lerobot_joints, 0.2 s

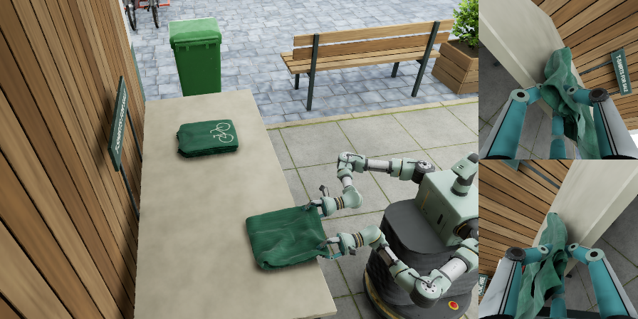R joints 87 32 -86 110 35 -96 -65, 688 -117 829, 99 -1 -13, -13 0 -99, 5, tips 0 -15 143, 7 4 141, -7 5 142. L joints 88 29 -87 109 36 -96 -64, 691 98 831, 99 -1 -13, 13 1 99, 7, tips 0 13 144, 9 -7 142, -9 -6 142. Torso joints 40. Base. Camera 1130 927 2117, -11 -75 -65, -98 17 -4
{"right_j1.pos": 87.2, "right_j2.pos": 31.5, "right_j3.pos": -86.4, "right_j4.pos": 110.5, "right_j5.pos": 35.4, "right_j6.pos": -95.5, "right_j7.pos": -65.4, "right_grip.pos": 4, "right_thumb_x.pos": 0.0, "right_thumb_y.pos": -14.7, "right_thumb_z.pos": 143.3, "right_index_x.pos": 7.3, "right_index_y.pos": 4.3, "right_index_z.pos": 141.1, "right_middle_x.pos": -7.4, "right_middle_y.pos": 5.1, "right_middle_z.pos": 141.9, "left_j1.pos": 87.9, "left_j2.pos": 28.9, "left_j3.pos": -87.1, "left_j4.pos": 108.8, "left_j5.pos": 35.6, "left_j6.pos": -95.7, "left_j7.pos": -64.5, "left_grip.pos": 5, "left_thumb_x.pos": 0.0, "left_thumb_y.pos": 12.7, "left_thumb_z.pos": 143.7, "left_index_x.pos": 8.8, "left_index_y.pos": -6.7, "left_index_z.pos": 141.9, "left_middle_x.pos": -8.6, "left_middle_y.pos": -6.4, "left_middle_z.pos": 141.8, "t1.pos": 39.7, "forward.pos": 0.0, "left.pos": 0.0, "turn_left.pos": 0.0}

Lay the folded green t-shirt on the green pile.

{"right_j1.pos": 91.2, "right_j2.pos": 31.2, "right_j3.pos": -85.6, "right_j4.pos": 108.9, "right_j5.pos": 42.8, "right_j6.pos": -95.1, "right_j7.pos": -68.3, "right_grip.pos": 7, "right_thumb_x.pos": 0.0, "right_thumb_y.pos": 5.0, "right_thumb_z.pos": 131.9, "right_index_x.pos": -13.7, "right_index_y.pos": -7.7, "right_index_z.pos": 124.7, "right_middle_x.pos": 15.3, "right_middle_y.pos": -8.8, "right_middle_z.pos": 123.7, "left_j1.pos": 91.2, "left_j2.pos": 28.6, "left_j3.pos": -85.4, "left_j4.pos": 107.6, "left_j5.pos": 42.7, "left_j6.pos": -95.7, "left_j7.pos": -67.6, "left_grip.pos": 6, "left_thumb_x.pos": 0.0, "left_thumb_y.pos": -8.3, "left_thumb_z.pos": 130.7, "left_index_x.pos": -12.9, "left_index_y.pos": 7.5, "left_index_z.pos": 124.9, "left_middle_x.pos": 12.9, "left_middle_y.pos": 7.7, "left_middle_z.pos": 124.8, "t1.pos": 38.2, "forward.pos": 0.2, "left.pos": 0.0, "turn_left.pos": 0.0}
